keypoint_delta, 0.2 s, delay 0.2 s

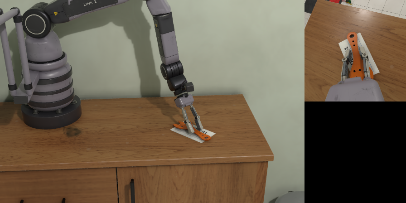R 125 717 1246, 35 79 -50, -80 -2 -59, 24. Camera 741, -1 45 89, 100 2 0

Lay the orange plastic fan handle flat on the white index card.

R500504500489499492511499508
